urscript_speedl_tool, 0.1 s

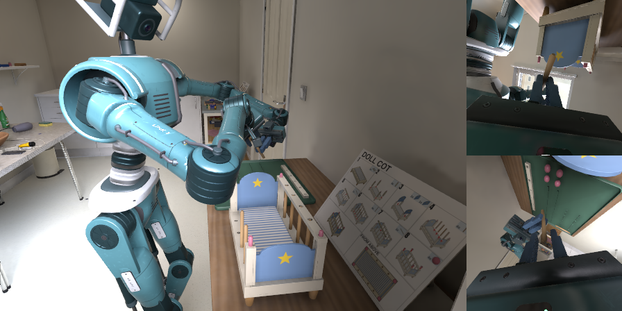R 64 265 858, 27 65 71, -73 62 -29, 25. L 97 317 913, -47 37 -80, 85 -5 -52, 8. Base. Camera 1352, 0 35 94, 100 0 0

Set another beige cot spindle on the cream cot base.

speedl(in_tool([-0.006, -0.004, 0.017, 0.00, 0.00, 0.00]), a=5) # right
rq_move(196) # right
speedl(in_tool([0.000, 0.000, 0.000, 0.00, 0.00, 0.00]), a=5) # left
rq_move(254) # left
set_base([0.000, 0.000, 0.00])
